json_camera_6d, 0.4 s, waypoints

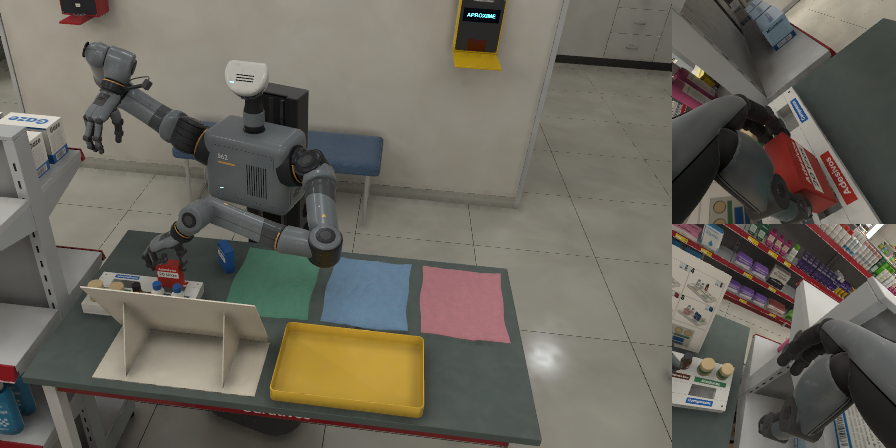R -628 -224 1667, -6 84 54, -45 46 -76, 58, tips 17 10 124, 27 84 124, 6 84 124, -13 40 67. L -484 118 1743, -5 82 57, 99 10 -6, 66, tips 17 -3 124, 27 -86 124, 6 -86 124, -13 -41 61. Base. Camera 1200, 4 -83 -55
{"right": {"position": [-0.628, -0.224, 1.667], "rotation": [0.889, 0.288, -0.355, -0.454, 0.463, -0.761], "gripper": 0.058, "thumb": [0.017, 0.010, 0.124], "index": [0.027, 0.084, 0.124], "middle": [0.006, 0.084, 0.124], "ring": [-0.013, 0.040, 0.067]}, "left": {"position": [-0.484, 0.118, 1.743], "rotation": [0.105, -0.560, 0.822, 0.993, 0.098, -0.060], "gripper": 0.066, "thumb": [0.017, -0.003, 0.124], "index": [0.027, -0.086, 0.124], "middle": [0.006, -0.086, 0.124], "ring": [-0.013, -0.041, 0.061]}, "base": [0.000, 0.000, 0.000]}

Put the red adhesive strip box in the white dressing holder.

{"right": {"position": [-0.628, -0.224, 1.668], "rotation": [0.893, 0.283, -0.350, -0.446, 0.466, -0.764], "gripper": 0.058, "thumb": [0.017, 0.010, 0.124], "index": [0.027, 0.084, 0.124], "middle": [0.006, 0.084, 0.124], "ring": [-0.013, 0.040, 0.066]}, "left": {"position": [-0.485, 0.120, 1.744], "rotation": [0.104, -0.560, 0.822, 0.993, 0.098, -0.058], "gripper": 0.052, "thumb": [0.017, -0.007, 0.124], "index": [0.027, -0.084, 0.124], "middle": [0.006, -0.083, 0.124], "ring": [-0.013, -0.041, 0.061]}, "base": [0.000, 0.000, 0.000]}
